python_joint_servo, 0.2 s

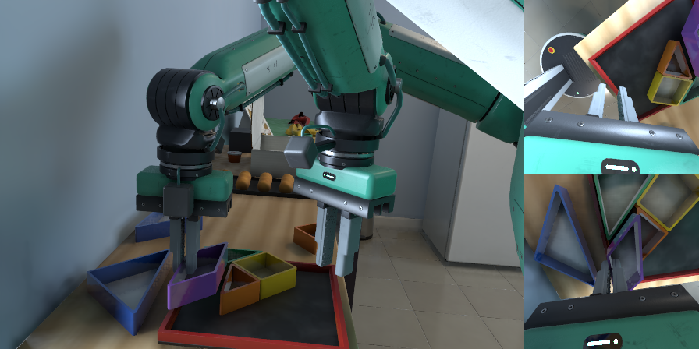R joints 111 1 -111 86 -67 72 -28, 551 100 69, 0 0 -100, -97 -25 0, 5. L joints 126 27 -113 134 -70 66 -25, 363 76 100, 0 0 -100, 86 -51 0, 20. Torso joints 569. Base. Camera 295 572 325, 31 -92 -25, -94 -33 5
right.servo_j([1.935, 0.025, -1.945, 1.499, -1.164, 1.258, -0.483])
right.gripper.move(0.005)
left.servo_j([2.193, 0.477, -1.973, 2.330, -1.214, 1.147, -0.441])
left.gripper.move(0.020)
torso.move(0.569)
base.move(0.000, 0.000, 0.000)

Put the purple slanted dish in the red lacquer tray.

right.servo_j([1.922, 0.022, -1.955, 1.501, -1.177, 1.244, -0.477])
right.gripper.move(0.000)
